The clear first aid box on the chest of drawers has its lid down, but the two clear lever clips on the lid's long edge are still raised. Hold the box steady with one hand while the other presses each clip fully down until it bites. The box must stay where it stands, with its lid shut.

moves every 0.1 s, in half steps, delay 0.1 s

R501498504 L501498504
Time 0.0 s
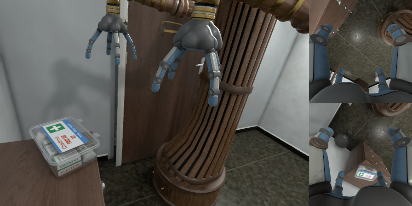C525 R449540456500600500540500408195t500390679i609500679m500609679r391500679e550477482 L525540372500600500460500592195t500610679i610500679m500390679r390500679e628483378

Rt500509504i495500502m500495502r505500502
Rt500544512i477502509m500477509r523501509
Rt500583508i450504512m499450512r550502512
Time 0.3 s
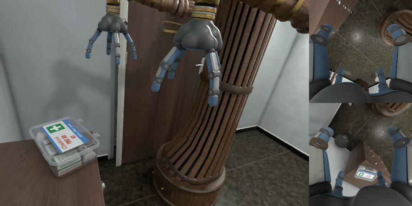C525 R449540456500600500540500408195t500392680i609500679m500609679r391500679e550477482 L525540372500600500460500592195t500610679i610500679m500390679r390500679e628483378

Rt500610488i439505510m499439510r561503510
Rt500594472i443504503m499444503r556503503
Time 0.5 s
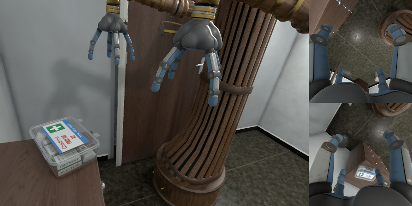C525 R449540456500600500540500408140t500431691i590502687m500590687r410501687e550477482 L525540372500600500460500592195t500610679i610500679m500390679r390500679e628483378

Rt500556474i465502499m500465499r535502499
Ri489501499m500490499r510501499
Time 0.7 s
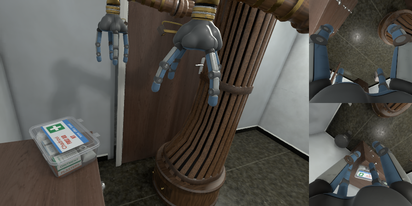C525 R449540456500600500540500408030t500502678i552505692m499552692r448503692e550477482 L525540372500600500460500592195t500610679i610500679m500390679r390500679e628483378

Rt500507495i498500499m500497499r503500499
Rt500496503i494498490m500493490r507499490
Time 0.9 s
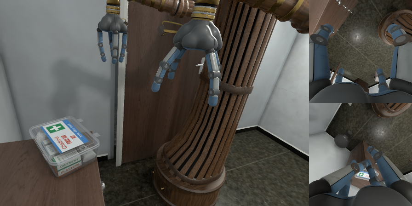C525 R449540456500600500540500408000t500523664i537505690m499538690r462504690e550477482 L525540372500600500460500592195t500610679i610500679m500390679r390500679e628483378

Rt500485510i490496469m501487469r515497468
Rt500479514i497495448m501495449r505497449
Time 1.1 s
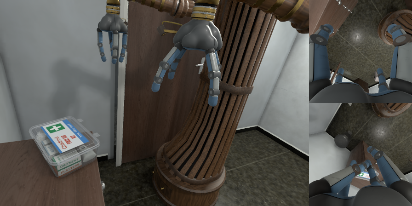C525 R449540456500600500540500408000t500524664i536505689m499536689r464503689e550477482 L525540372500600500460500592195t500610679i610500679m500390679r390500679e628483378

Rt500482511i505496453m501503455r495497456
Rt500483510i509498472m501497465r488499472
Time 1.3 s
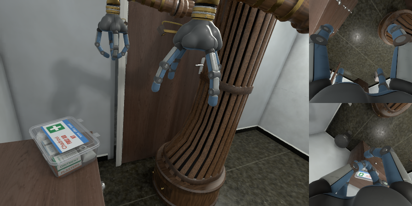C525 R449540456500600500540500408000t500519667i525502662m499534669r478501661e550477482 L525540372500600500460500592195t500610679i610500679m500390679r390500679e628483378

Rt500494503i506499494m500504486
Rt500496502i503500497m500504495
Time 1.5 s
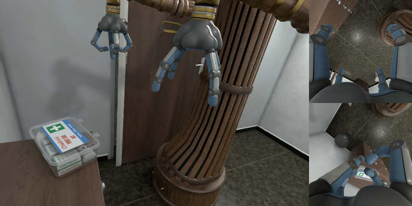C525 R449540456500600500540500408007t500504677i531500635m500530637r470500637e550477482 L525540372500600500460500592195t500610679i610500679m500390679r390500679e628483378

Rr498500498
Lt500491504i495500502m500505502r505500502
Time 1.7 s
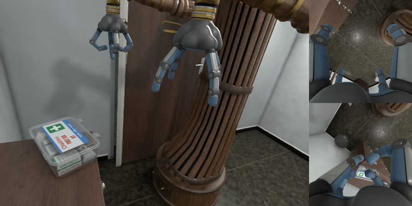C525 R449540456500600500540500408011t500501678i533500635m500532633r467500633e550477482 L525540372500600500460500592195t500610679i610500679m500390679r390500679e628483378

Lt500455512i483498507m500517507r517499507
Rm500501500 Lt500417508i445496512m499555512r555498512
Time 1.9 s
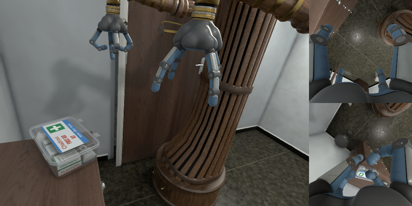C525 R449540456500600500540500408014t500500679i534500632m500533632r466500632e550477482 L525540372500600500460500592195t500608680i609500679m500391679r391500679e628483378

Lt500390488i433495509m499567510r567497510
Lt500406472i435496503m499565503r565497503
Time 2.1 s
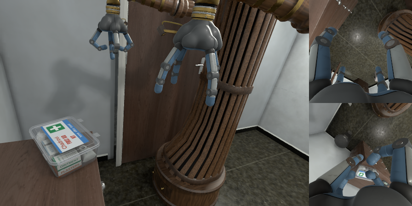C525 R449540456500600500540500408014t500500679i534500632m500534632r466500632e550477482 L525540372500600500460500592142t500569691i593498686m500407686r407499686e628483378

Li462498498m500537499r537498499
Lt500478486i484500499m500516498r516499498
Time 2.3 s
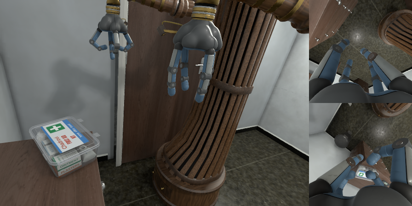C525 R449540456500600500540500408015t500500679i534500632m500534632r466500632e550477482 L525540372500600500460500592027t500498678i548495691m499452692r452497692e628483378

Lt500491493r504500499
Lt500494495
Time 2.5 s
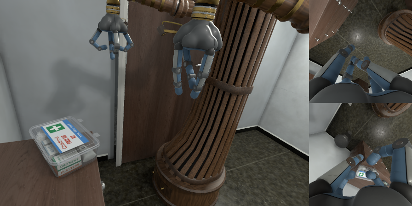C525 R449540456500600500540500408015t500500679i534500632m500534632r466500632e550477482 L525540372500600500460500592000t500477664i532495689m499467690r467496690e628483378

hold
L503500503t500495495
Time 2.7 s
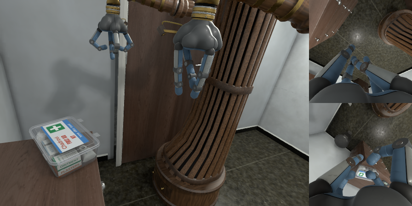C525 R449540456500600500540500408015t500500679i534500632m500534632r466500632e550477482 L525540372500600500460500592000t500474663i532495690m499466690r468496689e628483378

L504502504t500496497
L506504503500500503500t500496496e503514514
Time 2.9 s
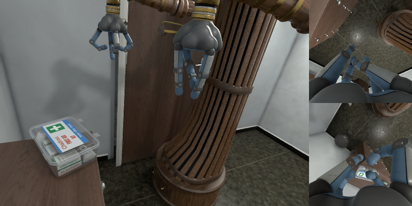C525 R449540456500600500540500408015t500500679i534500632m500534632r466500632e550477482 L525540372500600500460500592000t500474662i532495690m499465690r468496689e628483378

L507506504500502503500t500497497e504522521
L508508506500502503500t500496496e506524525
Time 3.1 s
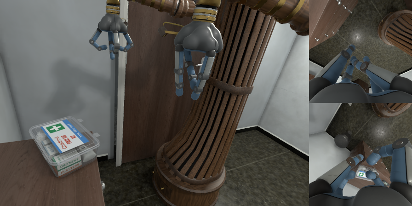C525 R449540456500600500540500408015t500500679i534500632m500534632r466500632e550477482 L526541372499600501460499592000t500474662i532495690m499465690r468496689e629485380

L510510507501502504500t500497498e507526527
L511512509501502504500t500498499e507530533
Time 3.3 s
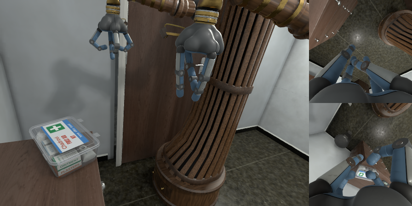C525 R449539456500600500540500408015t500500679i534500632m500534632r466500632e550477482 L527542373498600501461498592000t500474662i532495690m499465690r468496689e630487382

L513514507501502504500t500498498e507534538
R501498501 L510514507501502504500t500497497e506536545
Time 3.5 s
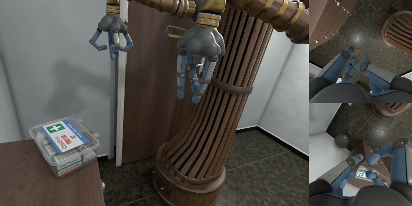C525 R449540456500600500540500408015t500500679i534500632m500534632r466500632e550477482 L528544373496600502462497593000t500474662i532495690m499465690r468496689e632491386

L510516507500502506500t500496496e504538550
L510516510500502506500t500496497e503540554
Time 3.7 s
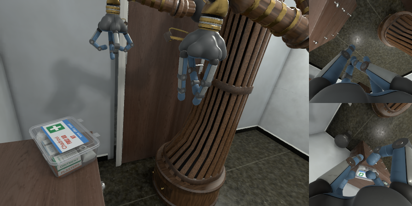C525 R449539456500600500540500408015t500500679i534500632m500534632r466500632e550477482 L528545374494600503463495593000t500474662i532495690m499465690r468496689e633495391

L510514510500502506500t500498498e500540557
L508512509500502506500t500497497e496540558
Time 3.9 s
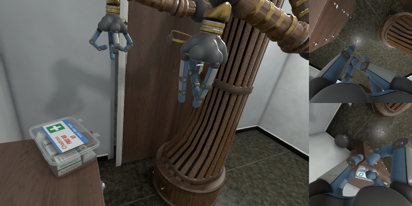C525 R449540456500600500540500408015t500500679i534500632m500534632r466500632e550477482 L529547374492600503464494593000t500473662i532495690m499465690r468496689e634499398

L507510507499500507500e491540562
L506508506499500507500t500498498e488540565
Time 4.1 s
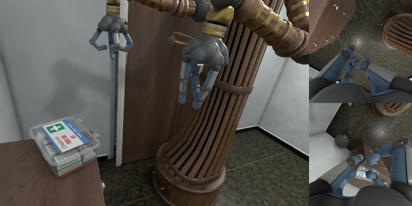C525 R449540456500600500540500408015t500500679i534500632m500534632r466500632e550477482 L530549375489599503465493593000t500474662i532495690m499465690r468496689e633504404

L504506507499502507500t500499499e483536565
L503506506499500507500e477534565
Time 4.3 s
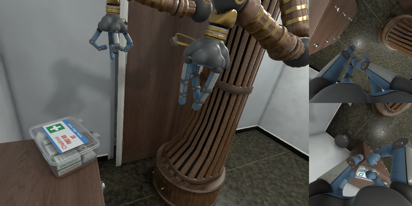C525 R449540456500600500540500408015t500500679i534500632m500534632r466500632e550477482 L530550375486599503465492593000t500474662i532495690m499465690r468496689e633508412

L501504504499500507500t500499499e472532565
L501500501499500507500t500496496e467530564
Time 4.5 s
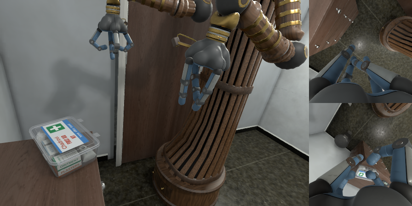C525 R449540456500600500540500408015t500500679i534500632m500534632r466500632e549477482 L530550375483599503465492593000t500474662i532495690m499465690r468496689e630512419

L500496500496498507500e463526559
L499496499496498507500t500495496e460524556
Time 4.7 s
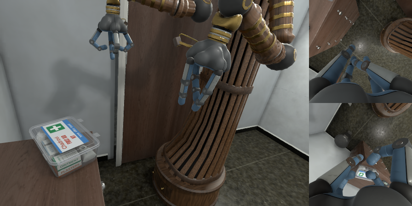C525 R449540456500600500540500408015t500500679i534500632m500534632r466500632e549477482 L530550375480598502466491593000t500474662i532495690m499465690r468496689e627515427

L499494499497500506500t500495496e456520552
L500492497497498506500t500499499e455516548
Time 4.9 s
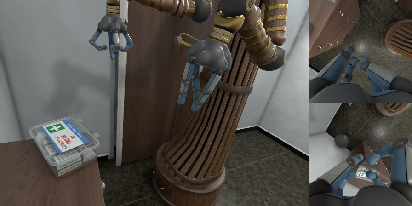C525 R449540456500600500540500408015t500500679i534500632m500534632r466500632e549477482 L530550374477597501465491593000t500473661i532495690m499465690r468496689e623518434

L499490496496498504500t500498498e455512545
L500490494496498504500m500503499e455510539
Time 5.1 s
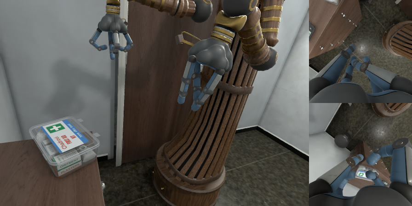C525 R449540456500600500540500408015t500500679i534500632m500534632r466500632e550477482 L529549374475597500465491593000t500473661i532495690m499464690r468496689e619520439

L500490494496498504500t500498498e455508537
L503490494496498504500e456506532
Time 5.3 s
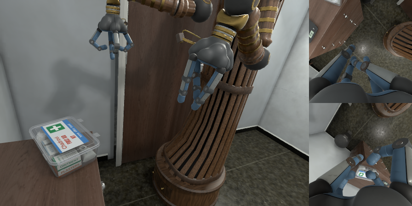C525 R449540456500600500540500408015t500500679i534500632m500534632r466500632e550477482 L529548372473596498464492593000t500473661i532495690m499465690r468496689e614521444

L501490496497498503500m500501500e457504528
L501490496497498503500t500499499m500501500e459502524
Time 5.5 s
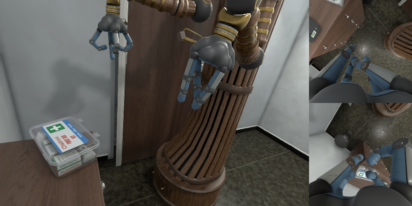C525 R449540456500600500540500408015t500500679i534500632m500534632r466500632e550477482 L529547371472596497464492593000t500473661i532495690m499465690r468496689e610522447

L500490497497498503500e463502523
L503492497e467502518
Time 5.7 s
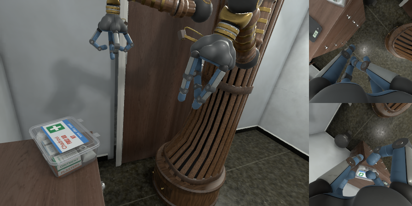C525 R449540456500600500540500408015t500500679i534500632m500534632r466500632e550477482 L529546370471596496463492593000t500473661i532495690m499464690r468496689e606522450

L503494500497500500500t500499499e473502515
L501494501499500501500m500503500
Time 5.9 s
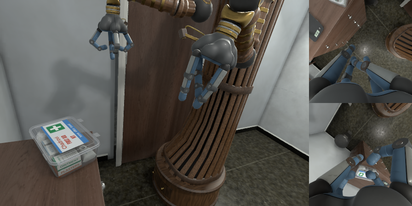C525 R449540456500600500540500408015t500500679i534500632m500534632r466500632e550477482 L529545369470595496463493593000t500473661i532495690m499464690r468496689e603522451

Le490500504
Lm500504499e509500494
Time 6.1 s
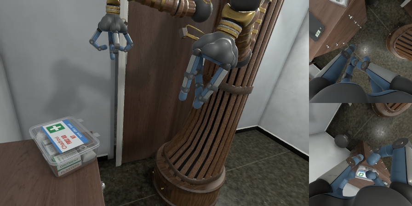C525 R449540456500600500540500408015t500500679i534500632m500534632r466500632e550477482 L528545369469595495463492593000t500474662i532495690m499464691r468496689e599522454

Lt500499499m500503499e504502499
L503498506499500501500e491502506
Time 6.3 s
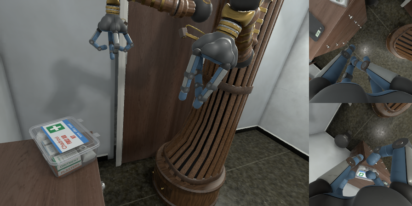C525 R449540456500600500540500408015t500500679i534500632m500534632r466500632e550477482 L529545369470595495463493593000t500474662i532495690m499465690r468496689e601522452

Lm500503499e490500507
hold
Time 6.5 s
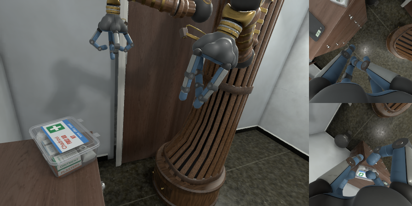C525 R449540456500600500540500408015t500500679i534500632m500534632r466500632e550477482 L529545368469595495463493593000t500474662i532495690m499465690r468496689e601522452

L501500507
L500500508m500502500
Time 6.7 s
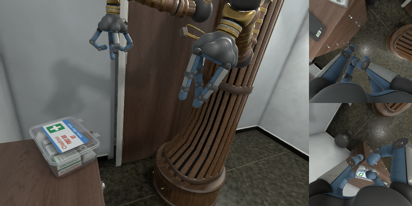C525 R449540456500600500540500408015t500500679i534500632m500534632r466500632e550477482 L529545369469595495463493593000t500474662i532495690m499466690r468496689e600522453

L499500507
L496500510e497500500
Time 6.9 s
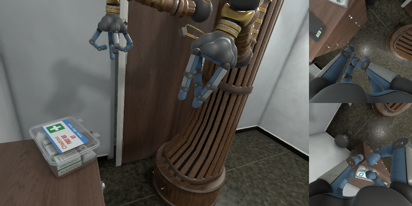C525 R448540456500600500540500408015t500500679i534500632m500534632r466500632e550477482 L528545369469595495463493593000t500474662i532495690m499465690r468496689e600522453

L493500513501500501500e497500500
L489500514e492500503
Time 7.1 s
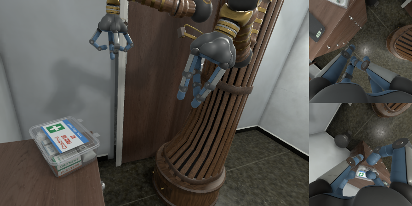C525 R449540456500600500540500408015t500500679i534500632m500534632r466500632e550477482 L527545369469595495463493593000t500474662i532495690m499465690r468496689e600522453

L483500514501500501500e486500506
L479500515501500501500e482500507
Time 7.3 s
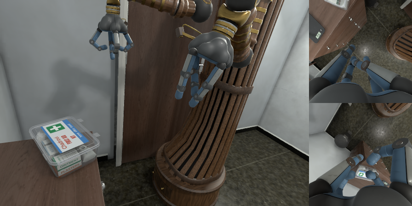C525 R449540456500600500540500408015t500500679i534500632m500534632r466500632e550477482 L526545370469595495463492593000t500474662i532495690m499465690r468496689e600522453

L477498517501500504500e477498508
L473498518e476498510
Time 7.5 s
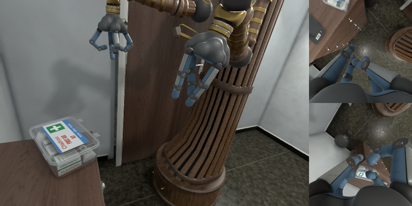C525 R449540456500600500540500408015t500500679i534500632m500534632r466500632e550477482 L523545372468595496463491593000t500474662i532495690m499465690r468496689e599522453

L470498518501500504500e476498507
L469498517501500504500e475498506
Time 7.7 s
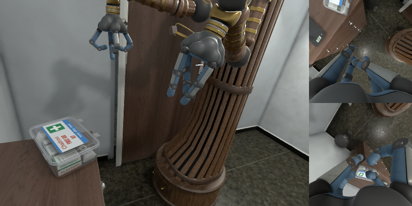C525 R449540456500600500540500408015t500500679i534500632m500534632r466500632e550477482 L519545373467594497463490593000t500474662i532495690m499465690r468496689e598522454

L465496521501502504500e472498506
L462492521501502504500e472496506
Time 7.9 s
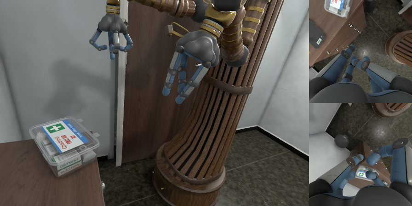C525 R449540456500600500540500408015t500500679i534500632m500534632r466500632e550477482 L516545375465594497464489593000t500474662i532495690m499465690r468496689e596522454

L458490520501500504500e472496503
L455490520501500504500e472496503
